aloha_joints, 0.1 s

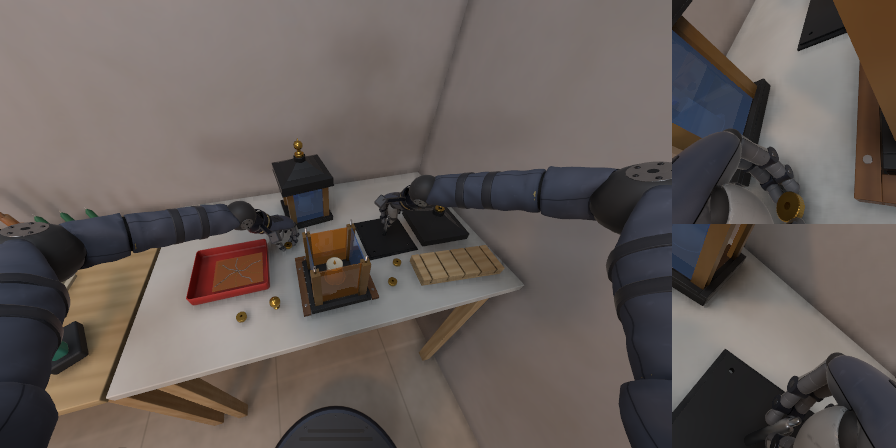R joints 99 33 -124 83 70 -33 52, 663 -167 74, 0 0 -100, 96 26 0, 3, tips 15 37 124, 24 56 125, 7 55 125, -10 40 62, -21 40 56. L joints 81 41 -106 84 77 -31 12, 615 158 15, 0 0 -100, -78 63 0, 19, tips 15 -29 124, 24 -62 125, 6 -63 125, -10 -43 56, -22 -42 51. Torso joints 695. Base. Head 0 45. Camera 132 0 589, 71 0 -70, 0 -100 0
[1.417, 0.710, -1.854, 1.473, 1.344, -0.539, 0.210, 0.20, 0.015, -0.029, 0.124, 0.024, -0.062, 0.125, 0.006, -0.063, 0.125, -0.010, -0.043, 0.056, -0.022, -0.042, 0.051, 1.727, 0.569, -2.168, 1.441, 1.221, -0.582, 0.911, 0.03, 0.015, 0.037, 0.124, 0.024, 0.056, 0.125, 0.007, 0.055, 0.125, -0.010, 0.040, 0.062, -0.021, 0.040, 0.056, 0.695, 0.000, 0.000, 0.000, 0.001, 0.782]

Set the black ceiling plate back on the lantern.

[1.417, 0.711, -1.854, 1.473, 1.344, -0.539, 0.210, 0.04, 0.015, -0.036, 0.123, 0.023, -0.059, 0.124, 0.006, -0.058, 0.123, -0.010, -0.043, 0.057, -0.022, -0.042, 0.051, 1.727, 0.569, -2.168, 1.441, 1.221, -0.582, 0.911, 0.00, 0.016, 0.049, 0.120, 0.023, 0.050, 0.123, 0.006, 0.049, 0.122, -0.010, 0.040, 0.060, -0.021, 0.040, 0.055, 0.695, 0.000, 0.000, 0.000, 0.002, 0.783]
